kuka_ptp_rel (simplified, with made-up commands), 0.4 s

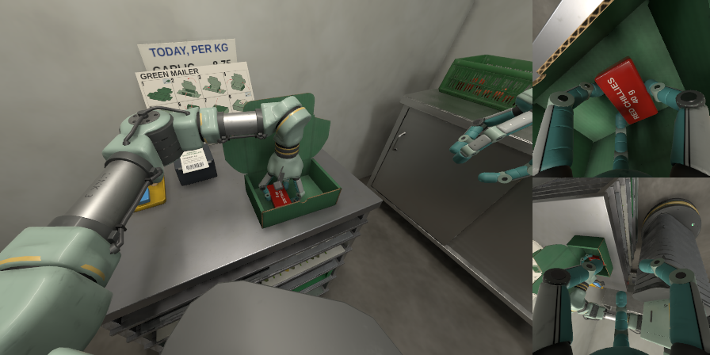R joints 133 57 -114 89 -76 106 -3, 464 -288 1089, 0 50 -87, -100 0 0, 60, tips 0 -38 147, 33 19 147, -33 19 147. L joints 93 18 -89 89 -124 111 151, 521 48 872, 0 0 -100, -44 90 0, 60, tips 0 45 147, 30 -18 146, -29 -18 146. Torso joints 260. Base. Head 11 41. Camera 108 15 1303, 73 15 -66, 20 -98 0

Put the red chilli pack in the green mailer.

L: PTP_REL {A1 -0.07, A2 0.05, A3 -0.01, A4 0.12, A5 -0.05, A6 -0.04, A7 0.09}
L: GRIP(61.1)
L: SET_thumb({thumb_x 0.0, thumb_y 15.6, thumb_z 2.5})
L: SET_index({index_x 1.3, index_y -10.2, index_z 1.3})
L: SET_middle({middle_x -2.2, middle_y -10.7, middle_z 2.2})
